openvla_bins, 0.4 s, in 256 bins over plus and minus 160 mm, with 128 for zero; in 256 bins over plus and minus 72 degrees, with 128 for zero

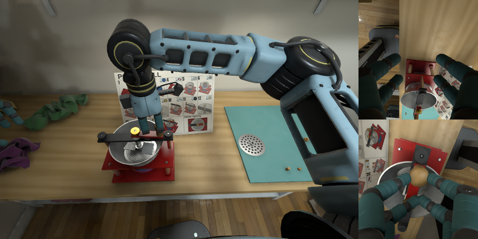R -78 18 406, 1 64 77, 29 73 -61, 20, tips 19 -17 130, 19 19 130, -19 6 127, -19 -4 127. L -441 33 348, 17 63 76, -16 -74 65, 50, tips 19 33 131, 19 -33 131, -19 -33 131, -19 33 131. Base. Camera 1411, 0 -65 -76

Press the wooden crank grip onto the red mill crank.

126 119 119 128 128 128 11 128 130 126 128 123 123 128 124 125 128 132 125 128 128 129 128 128 128 112 128 128 128 128 128 128 128 128 128 128 128 128 128 128 128
